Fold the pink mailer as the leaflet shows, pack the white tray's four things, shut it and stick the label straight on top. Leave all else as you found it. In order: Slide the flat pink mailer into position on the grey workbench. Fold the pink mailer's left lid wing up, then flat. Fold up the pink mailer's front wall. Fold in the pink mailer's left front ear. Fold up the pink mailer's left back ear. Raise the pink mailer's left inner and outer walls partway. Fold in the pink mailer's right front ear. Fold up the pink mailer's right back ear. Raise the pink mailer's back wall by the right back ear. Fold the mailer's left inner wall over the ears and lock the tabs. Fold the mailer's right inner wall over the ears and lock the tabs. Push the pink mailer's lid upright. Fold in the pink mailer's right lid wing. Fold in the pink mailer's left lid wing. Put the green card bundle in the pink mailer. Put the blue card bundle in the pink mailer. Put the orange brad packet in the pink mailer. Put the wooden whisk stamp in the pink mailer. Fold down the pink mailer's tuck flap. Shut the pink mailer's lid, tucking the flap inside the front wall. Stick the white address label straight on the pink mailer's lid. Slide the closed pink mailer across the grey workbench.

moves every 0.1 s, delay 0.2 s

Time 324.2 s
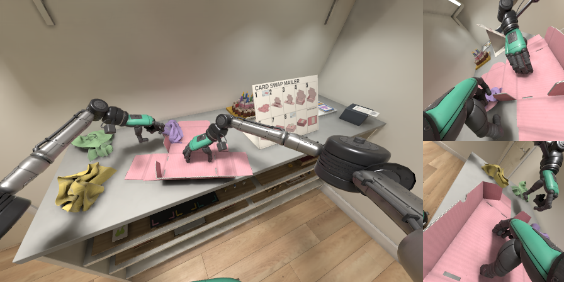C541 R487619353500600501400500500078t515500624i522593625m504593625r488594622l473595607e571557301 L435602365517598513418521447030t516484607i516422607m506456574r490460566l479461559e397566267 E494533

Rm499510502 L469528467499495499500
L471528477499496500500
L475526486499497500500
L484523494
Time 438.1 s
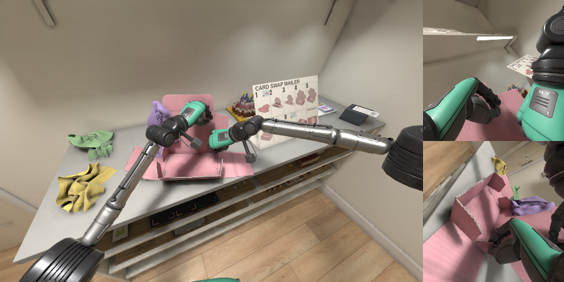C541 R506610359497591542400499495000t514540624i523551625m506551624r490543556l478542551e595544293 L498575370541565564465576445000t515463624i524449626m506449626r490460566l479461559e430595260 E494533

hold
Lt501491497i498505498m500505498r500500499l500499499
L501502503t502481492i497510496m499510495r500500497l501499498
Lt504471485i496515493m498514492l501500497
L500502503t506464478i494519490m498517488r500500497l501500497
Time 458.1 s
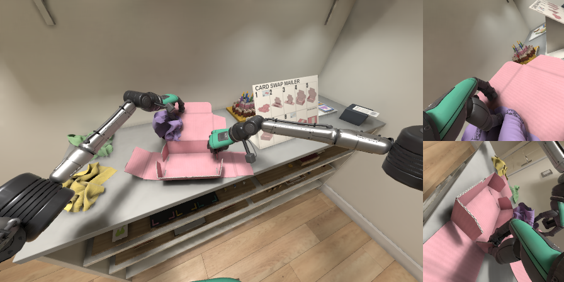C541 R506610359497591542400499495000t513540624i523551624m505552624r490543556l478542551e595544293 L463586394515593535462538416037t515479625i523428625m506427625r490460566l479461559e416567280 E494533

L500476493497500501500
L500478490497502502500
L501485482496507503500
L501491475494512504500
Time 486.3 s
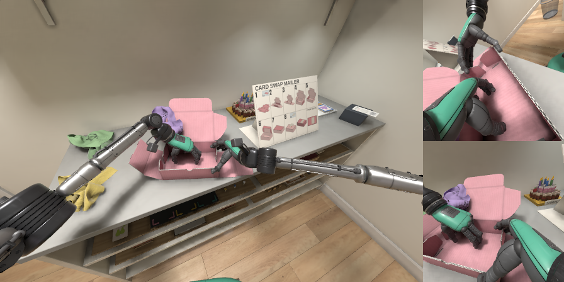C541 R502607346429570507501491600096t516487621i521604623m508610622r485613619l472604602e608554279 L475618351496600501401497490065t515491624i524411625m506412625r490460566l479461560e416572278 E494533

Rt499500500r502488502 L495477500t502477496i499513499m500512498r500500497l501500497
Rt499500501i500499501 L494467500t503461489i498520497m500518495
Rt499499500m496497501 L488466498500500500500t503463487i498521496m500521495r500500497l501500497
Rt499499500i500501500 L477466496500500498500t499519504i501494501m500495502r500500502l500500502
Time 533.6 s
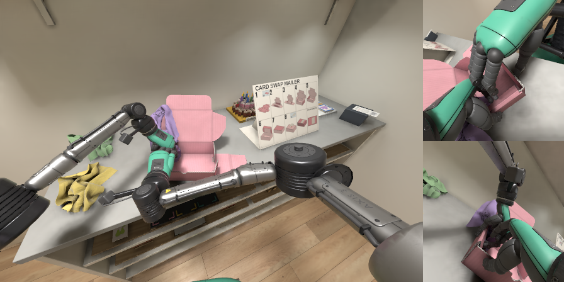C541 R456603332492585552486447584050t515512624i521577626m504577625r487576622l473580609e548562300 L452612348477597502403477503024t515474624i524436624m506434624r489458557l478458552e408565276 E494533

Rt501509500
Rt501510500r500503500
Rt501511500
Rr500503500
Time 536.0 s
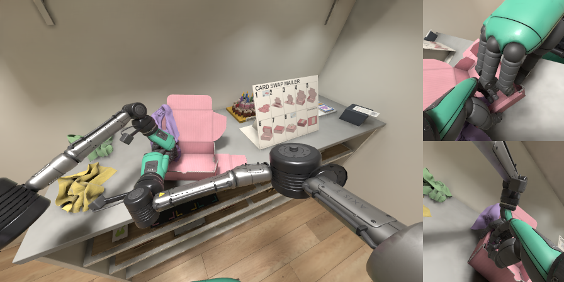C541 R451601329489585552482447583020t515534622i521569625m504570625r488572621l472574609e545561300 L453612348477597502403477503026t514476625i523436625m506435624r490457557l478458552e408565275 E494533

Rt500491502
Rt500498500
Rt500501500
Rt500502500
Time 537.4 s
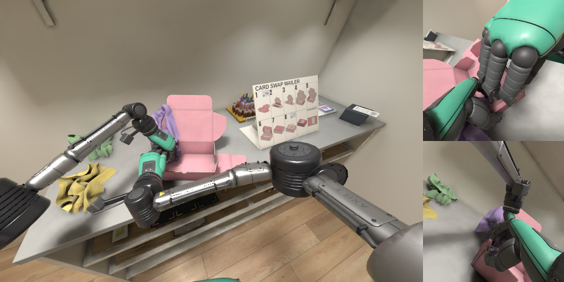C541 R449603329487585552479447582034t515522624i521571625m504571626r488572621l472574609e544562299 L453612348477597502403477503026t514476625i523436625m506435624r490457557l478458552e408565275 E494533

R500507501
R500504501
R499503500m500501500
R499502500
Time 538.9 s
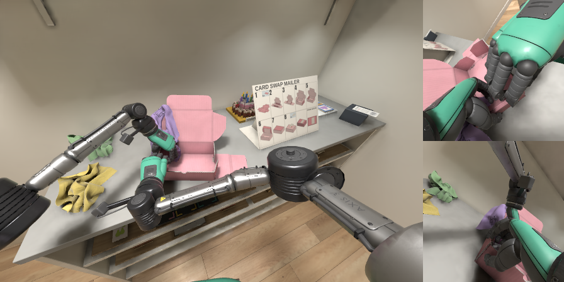C541 R449606329487584553480445581036t515522624i522573626m504572625r488572621l472574609e544564299 L452612348476597502403476503026t514476625i523436625m506435624r490457557l478458552e408565276 E494533

Lm500502500r500501500
Ri499497500 L502503499499501504500t501492498i500497500m500499500r500501502l500500501
Rm502498501 L505499499499502506500t501501499i500491500m500492500r500502506l501502503
Ri499496500 L507496500500502507500t501507500i500488501m500488501r500501504l501502506
Rm502497501 L508492501500502507500t502507500i500490501m500489501r500503504l500501503
L505493501500501505500t501506500i500495500m500494501r500502503l500500502
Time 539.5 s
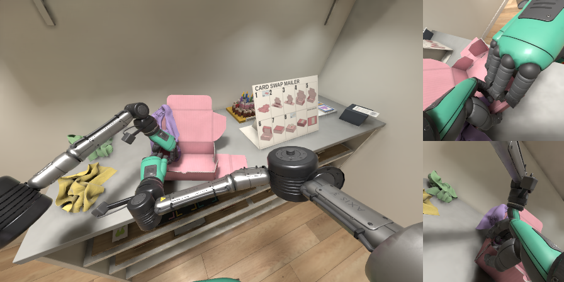C541 R449606329487584553480445581036t515522624i522573626m504572625r488572621l472574609e544564299 L453612348471596502404471505033t514478625i523430625m506430625r490459561l479460554e409564277 E494533

Ri498495499 Lt501503499r500501503l500500502
hold
Ri498494499 Lr500499501l500500502
Lt500499500r500499501
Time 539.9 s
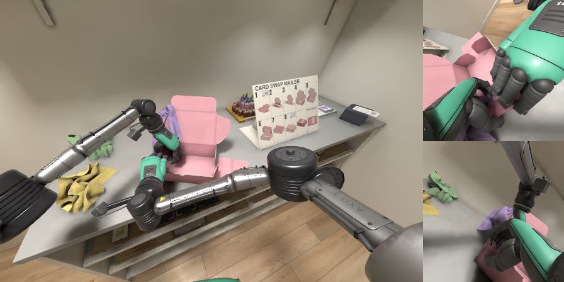C541 R449606329487584553480445581035t515522624i522573626m504572625r488572621l472574609e544564299 L455610348466594502406466506048t515486624i523423625m506422626r490461565l478461558e410563278 E494533

Ri498494498m501498500
R499506501t500505500i499496499m500494500r500495500l500495500
R499504503t500511500i499498500m500490500r500490500l500490500 Lt499499500
R499503504t500507499i499495500m500499500r500495500l500495500
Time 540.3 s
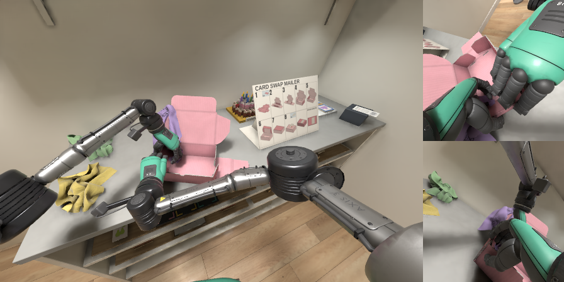C541 R449606329487584553479445581035t515522624i521573626m504571625r488572621l472574609e544564299 L455610348466594502406466506048t516485624i523423625m506422626r490460566l478460559e411563278 E494533

R499503504i499495499
R499503504
Rt500501499 Lt500498501
hold
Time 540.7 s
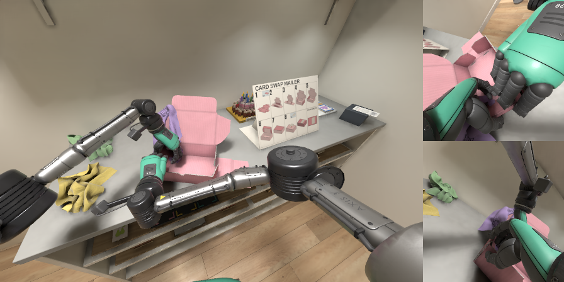C541 R449606330487584552479446581026t515528624i521571625m503568624r488566621l472568609e544563299 L455610348466594502406466506048t515485624i523423625m506422626r490460566l478460559e411563278 E494533

Rm501502501
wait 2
L499502500500502500500i500504500m500505499
L497504500500504500500t501499499i500505500m500506499
L496505500500505499500i500505500m500505500
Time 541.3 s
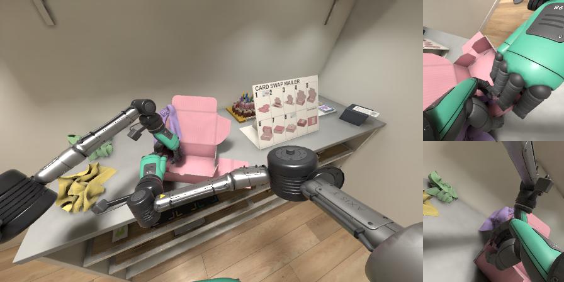C541 R448606330487584552479446582026t515528624i521571625m503568624r488566621l472568609e544563299 L455610348466594502406466506048t514485625i523423625m506422626r490460566l478460559e411563278 E494533

L495504500500505499500i500505500m500505500
L495503500500505499500i500505500m500505500
L495503500499505499500i500505500m500505500
L496504500499504498500i500505500m500505500
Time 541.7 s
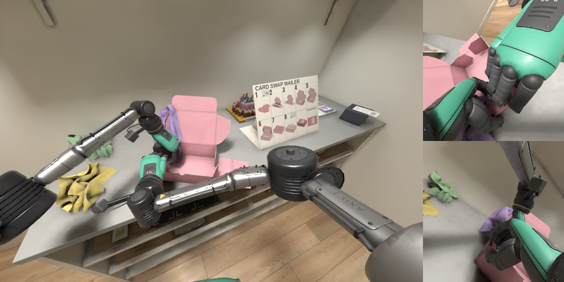C541 R448606330487584552479446582026t515528624i521571625m503568624r488566621l472568609e544563299 L453611348467594505406467513039t515484624i523430625m506429625r490460566l478460559e410564278 E494533

L497505500499501496500i501500500m500505500
L497505500499500495500i500499500m500505500
L497505501499500494500m500505500
Lt500494500i500504499m500502499
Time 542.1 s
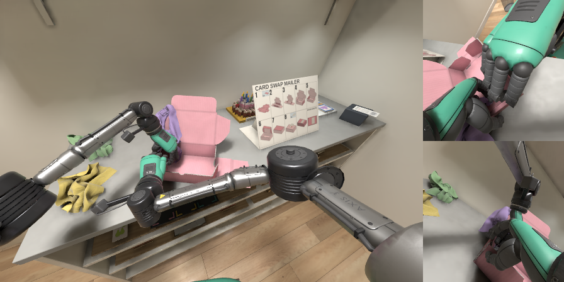C541 R448606330486584552479446582026t515528623i521571625m504568624r488566621l472568609e544563299 L453612348472596505406471517036t515484624i524433626m506433625r490460566l478460559e410564277 E494533

Lt500489499i500507499m500504498r500500498l501500499
Lt500495500i500505500m501500500r501500500l501501500
Li500499500r500500501
Lt501482496i499508497m500508497r500500499l500500499
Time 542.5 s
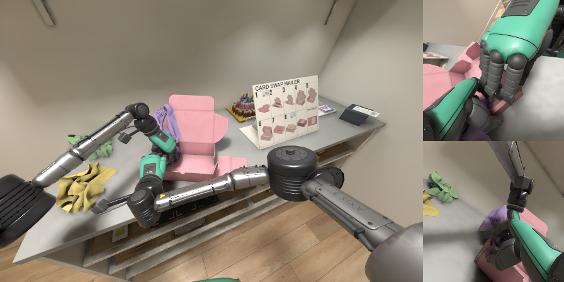C541 R448606330486584552479446582027t515528623i521571625m504569624r488566621l472568609e544563299 L453613348476597505405476517028t515478624i524435625m506436625r490460565l479460559e410565277 E494533

Lt502474493i498512496m499512495
R501504501 Lt501483496i499506498m499506497
R501506501 L501499500t500498499i500494500m500494500r500500501l500500501
L505492500500497505500t500508501i500486501m500486501
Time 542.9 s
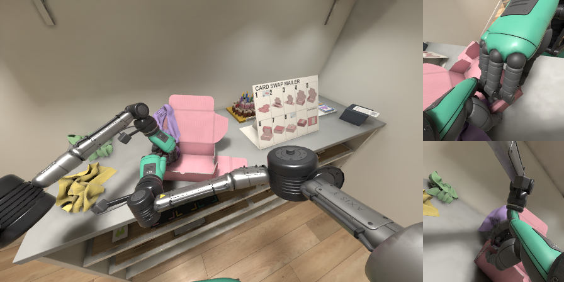C541 R448606330486584552479446582027t515528623i521571625m504568625r488566621l472568609e544563299 L452613348476597505405476517022t515475624i523437624m506437624r490460565l479461558e410565277 E494533

L509482501501495508500t500510501i500486501m500485502
R501506502 L506471502501496501500t500509501m500491501
L501466502499498492500
L498469503498499484500
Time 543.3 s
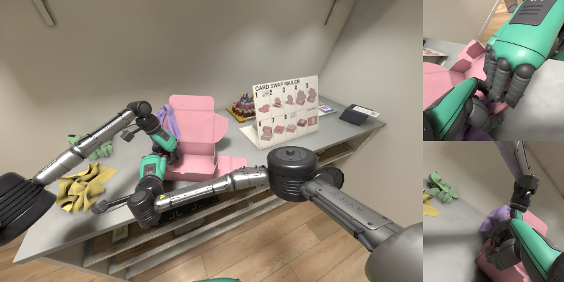C541 R448606330486584553479446581027t515528623i521572625m503569624r488566621l472568609e544564299 L454609348470595504406470513046t515485625i523423625m506423625r490460566l479461559e410563278 E494533

L500476505497500481500t500499500
L502482506497500480500t500498500i500501500
L504486507497500479500
L504488506497500479500
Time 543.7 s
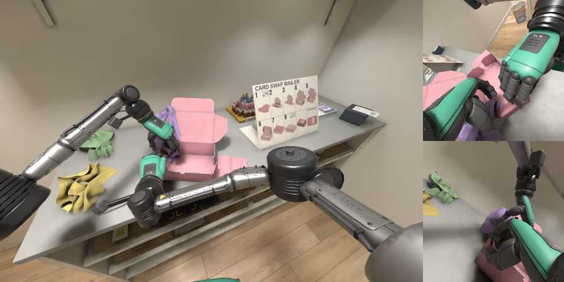C541 R448606330486584553479445581027t515528623i521572625m503569624r488566621l472568609e544564299 L455597349492600501401492512049t515486625i523422625m506422625r490460566l479461559e409562278 E494533

L504490506497500480500
L505493506497501480500
L506496506497500479500
L507499506498500479500
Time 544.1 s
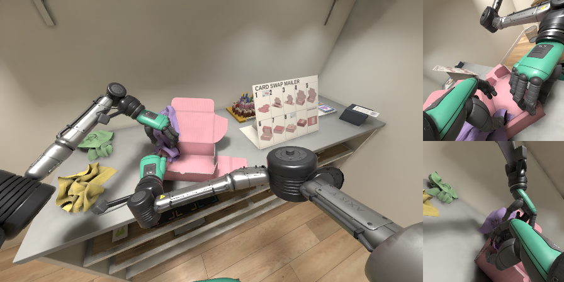C541 R448606330486584553479445581027t515528623i521572625m503569624r488566621l472568609e544564299 L458591351521598497403522512048t515485625i523423625m506422625r490460566l479461559e412563279 E494533

L507502505498500480500
L507503505497500480500
L507503505497500481500
L505503504498500488500
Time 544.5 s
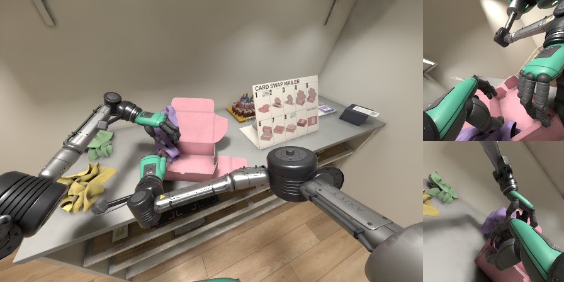C541 R448606330486584553479445581027t515528623i521572625m503569624r488566621l472568609e544564299 L462591353549587494414550511048t515485625i523423625m506422625r490460566l479461559e417565281 E494533

hold
hold
L499500500
hold
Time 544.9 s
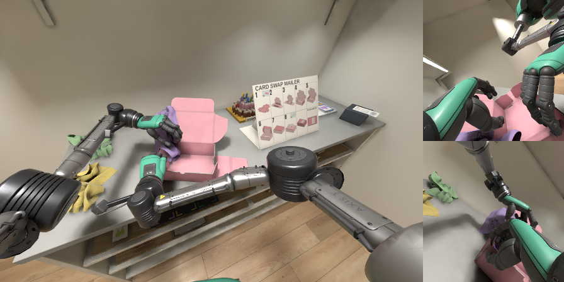C541 R448606330486584553479445581027t515528623i521572625m503569624r488566621l472568609e544564299 L464591354561579492422562510048t515485625i523423625m506422625r490460566l479461559e420565282 E494533

hold
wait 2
L500500502
L499500502
hold
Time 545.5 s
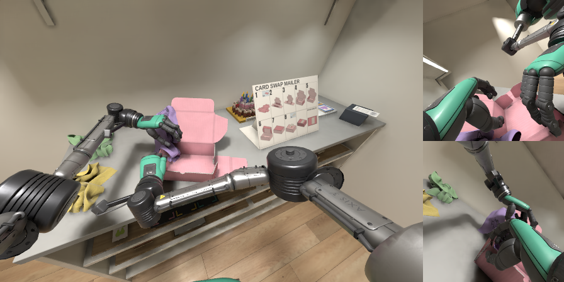C541 R448606330486584553479445581027t515528623i521572625m503569624r488566621l472568609e544564299 L464591354561579492422561510048t515485625i523423625m506422625r490460566l479461559e420565282 E494533

hold
hold
L497500499501500507500
L494499496502500514500e482501492
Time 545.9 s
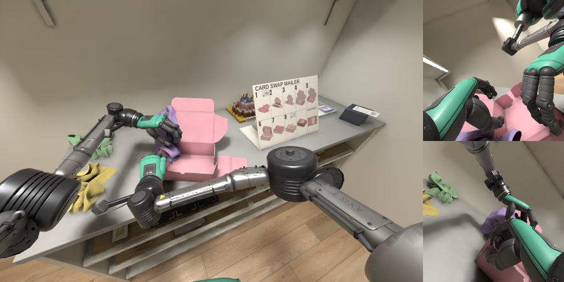C541 R448606330486584553479445581027t515528623i521572625m503569624r488566621l472568609e544564299 L464591354561579492422561510048t515485625i523423625m506422625r490460566l479461559e420565282 E494533

Re500498501 L493498493503500518500
L492499493502500519500
L493500494502500519500
L493502495502500518500
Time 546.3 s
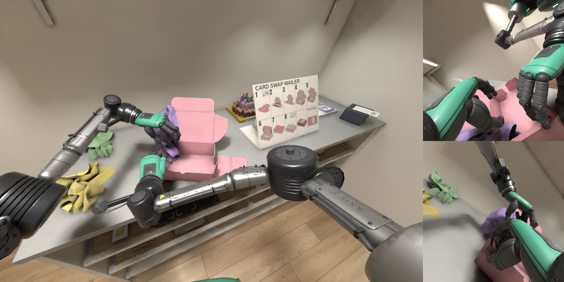C541 R448606330486584553479445581027t515528623i521572625m503569624r488566621l472568609e544563299 L460591352541591495410541511048t515485625i523423625m506422625r490460566l479461559e413565279 E494533

L494503495502500518500
L494505496502500518500
L495508496502500518500
L495511496502500518500
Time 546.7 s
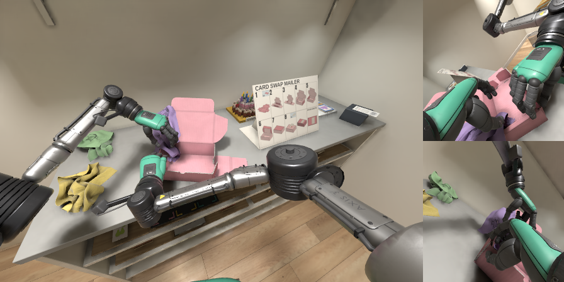C541 R448606330486584553479445581027t515528623i521572625m503569624r488566621l472568609e544563299 L457592349516599498402516512047t515485625i523423625m506422625r490460566l479461559e409563278 E494533

L496512497502500519500
L497514497502500518500
L498517498502500516500
L499519498502500514500
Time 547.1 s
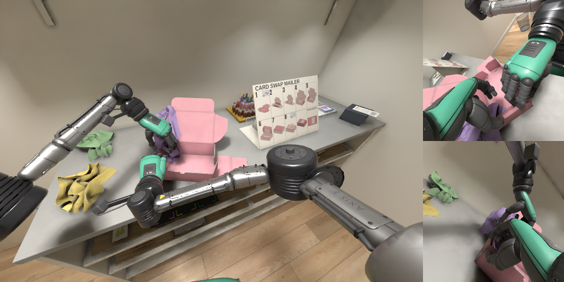C541 R448606330486584553479445581027t515528623i521572625m503569624r488566621l472568609e544563299 L454597348489599501401489512047t515485625i523423625m506422625r490460566l479461559e408562278 E494533

L501520500502500511500
L503520500501500509500
L504519500501500508500
L504516501501500508500
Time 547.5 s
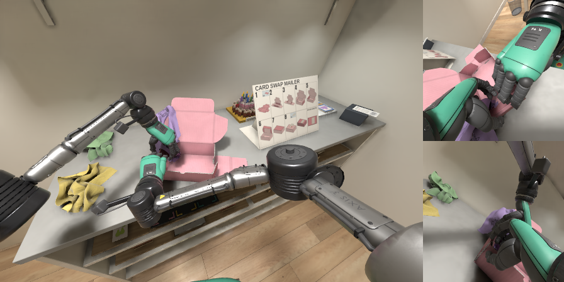C541 R448606330486584553479445581027t515528623i521572625m503569624r488566621l472568609e544563299 L454605347472596504405472512047t515485625i523423625m506422625r490460566l479461559e409563278 E494533

L503510501501500506500t500499499
Lt500497499
hold
Lt500495500
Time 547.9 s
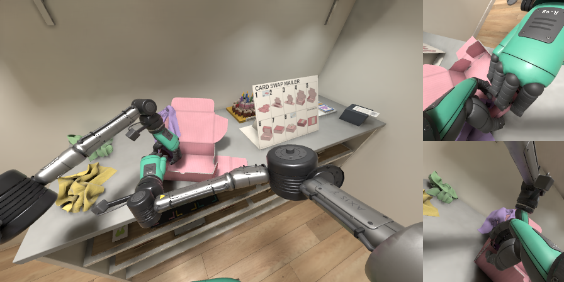C541 R448606330486584553479445581027t515528623i521572625m503569624r488566621l472568609e544563299 L454609347464593505407464511050t515487624i523423625m506422625r490460566l479461559e411563279 E494533

L500501501t500498500i500503500m500503500
L498502501t500499500i500505500m500505500
Rt499501500 L496503501499500498500i500505500m500505500
L495504501i500505500m500505500
L494504502500500498500i500505500m500505500
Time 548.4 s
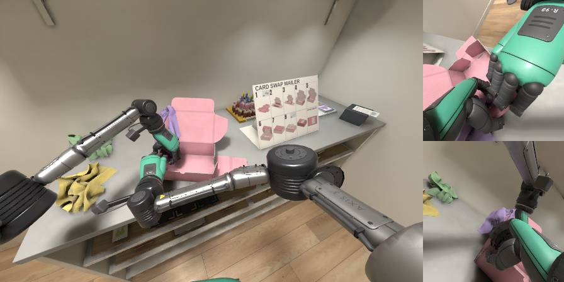C541 R448606330486584553479445581027t515529623i521572625m503569624r488566621l472568609e544563299 L454610347465594505407465512045t515487624i523427625m506426625r490460566l479461559e410564278 E494533

L494504502i500505500m500505500
L494504501500500498500i500505500m500505500
Rt500501500 L496504501499500497500i500505500m500505500
L497503501499500496500i501500500m500505500
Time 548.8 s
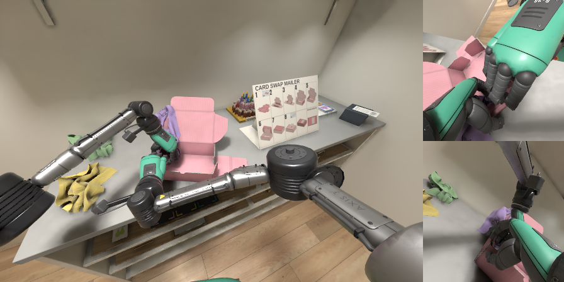C541 R448606330486584553479445581027t515529623i521572625m503569624r488566621l472568609e544563299 L452611347468595505406467512038t515486624i523433625m506432625r490460566l479461559e409564277 E494533

L498503501499500495500i500499500m500506500
L497503501499500494500t500501500m500506500
Lm500507499
L498502501500500498500t500487499i499506499m500506498
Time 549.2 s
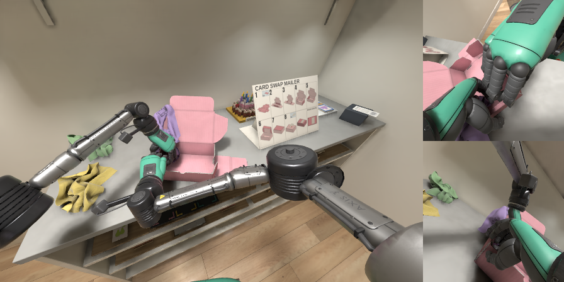C541 R448606330486584553479446581027t515529624i521572625m504569625r488566621l472568609e543563299 L452612347475597504404474512037t515486624i524433626m506436626r490460566l479461559e409565276 E494533

Lt500495500i500503500m500502499
Lt500493500i500505500
Lt500496500i501504500
R501504502 Lt500495500i500501500
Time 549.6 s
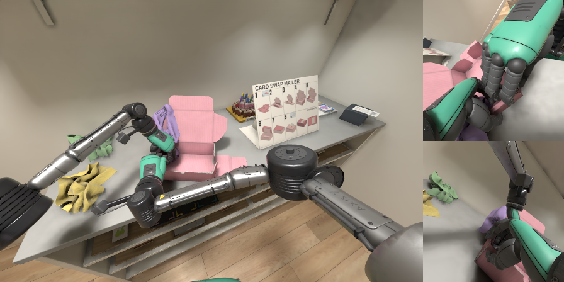C541 R448606330486584553479446581027t515529624i521572625m504569625r488566621l472568609e544563299 L452612347477597504404476512027t515479624i523437625m507437626r490460566l479461559e408565276 E494533

R501500500 Lt500495500
R501493498498501499500 Lt500497500i500503499m500503499
R500485499497507499500t501501500 Lt501481495i499512497m499511496r500500498l500500499
R499479500496513500500t501503500i500495500m500498500r500498500l500498500 Lt503466487i497519493m499518492r500500497l501500497
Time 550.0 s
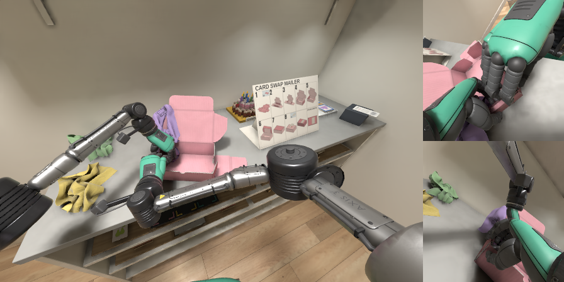C541 R448605329487585552479447582026t515529624i521571625m504569625r488566621l472568609e544562299 L452612347477597504404476512023t515475624i524438626m507437626r490460566l479461559e409565276 E494533

R497477501495516500500t501504499i500496500m500497500 Lt505458480i496522490m499521489r500500497
R497479501495516499500r500503500l500503500e476505492 Lt505459481i496521491r500500497l501499497
R498487501497511499500t499495501i500502500m500500501e483506493 Lm501518490r500500497
Rm500501500r500503500e493504496 Lm504516492r500500497l500500498
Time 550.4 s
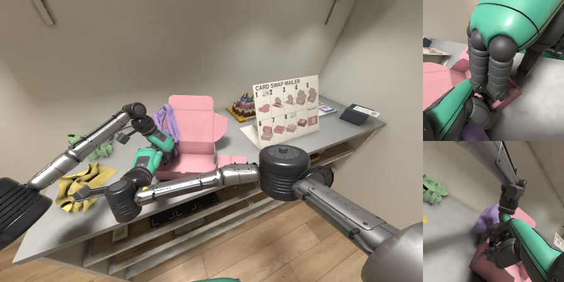C541 R448596330497588548496452588018t516533623i521565625m504567625r488565621l472567609e536563297 L451613347477597504404476512011t516470623i526444624m501444623r490460562l479460556e409565276 E494533

Lt504461480i493520491m504516492r500500497l500500498
Lt503460480m501518491l500500498
Rt500499500 Li494521491r500499498l500499498
Li499520491l500499498
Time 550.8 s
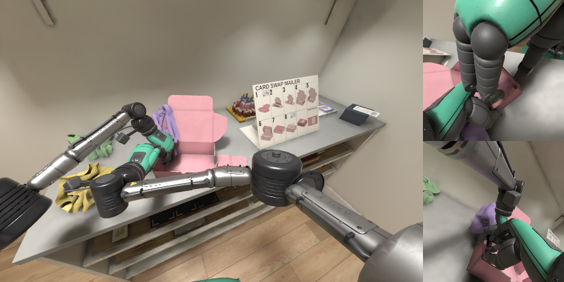C541 R448596330500588547499453588026t515527624i521568625m504568625r488568621l472570609e534564296 L451613347477597504404477512009t518470623i520446624m507445623r490460559l479460553e408565276 E494533

Rt503501500i500503501 Lt503459479i498521490m497518491r500499498
Rt525510499i501516502m500511503r500504501 Lt503458479m497518491r499499499l500499499
Rt545531487i503546494m500534504r499517503l497509500 Lr499499499
Rt546549471i505562478m500563493r497548496l492527495
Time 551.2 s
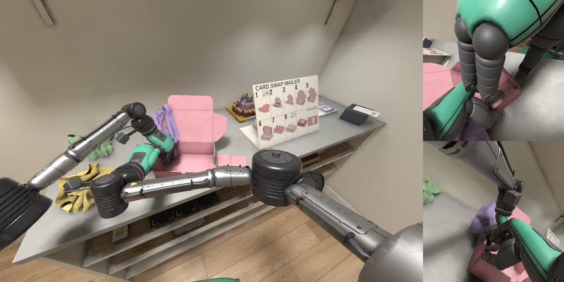C541 R448596330500588547499453588028t523529625i521574626m504571626r488569622l472570609e534564296 L451612347477597504403477512008t518470624i522447625m507446623r490459557l478459551e408566276 E494533

Rt523558458i504549476m500568476r496562482l490538487
R501497504t496548462i503539477m501548478r496553474l491540477 Li497521490m498519490r500498499
Rt487528478i500518484m503537478r496539474l497521485
Rt494509493i499501500m502527483r497522487l500508493
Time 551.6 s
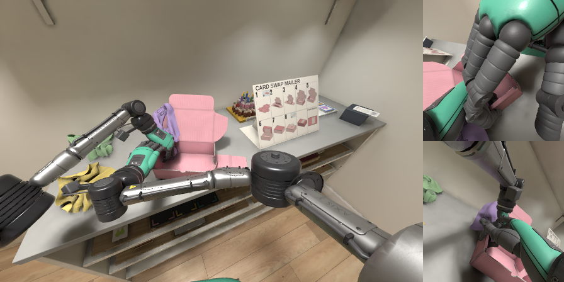C541 R448597327500589546499454589021t568592583i526636605m500621625r487614619l461611597e533564295 L451611349478598501403478512008t517470624i522447625m506447624r490458556l478458551e410564277 E494533

Rt500494505i495479516m503508495r497513492l500502498
Rt496479512i492450527m504459500r499478503l501485510
Rt483467512i492423519m506426473r502436486l509443512
Rt470459502i494432509m507433454r503433457l515424485
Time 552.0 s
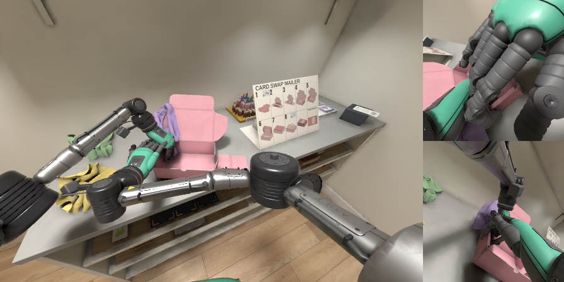C541 R448596328499589546501454589007t559593583i523621617m499610627r486607620l461616592e533564295 L452612348478598498403478513008t518470624i522447625m507447624r490457556l478458551e411564278 E494533

Rt471465494i496454499m503466458r503456449l512443460 Lt503457479i496521490m498518490
Rt481477493r502487467l510480463
Rt491491495i500495499m500498493l503497485
Rt496495498i500495499m500500494r500499495l501500494 L499501500t503457478m498519489
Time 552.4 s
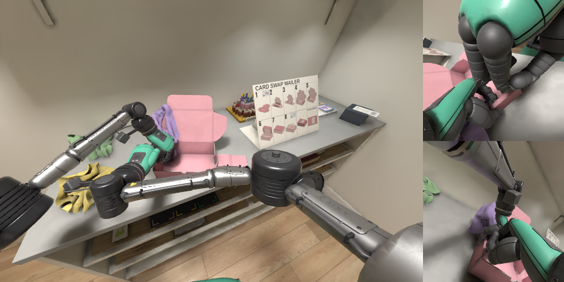C541 R448596330500588547499453588000t526550583i517553626m506544580r490541571l477539565e534564296 L451612347477597503403477512007t518469624i523448626m506448624r490457556l478458551e409565276 E494533

Rt497497499
R501502501500499500500
R502505504500498500500
R503508506500497500500
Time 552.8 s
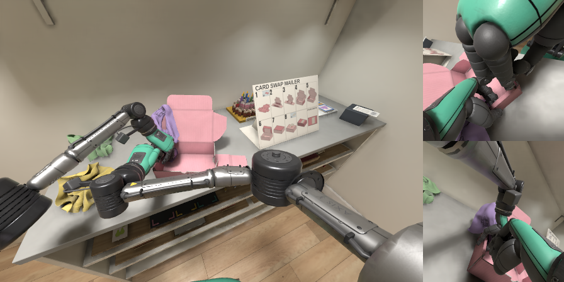C541 R448596330499588547499453588000t521545581i517549625m506544575r490540567l478539560e534564296 L451612347477597504403477512006t518469624i524448626m507448624r490457556l478458551e408565276 E494533

R504509506500497500500
R503507504
hold
hold
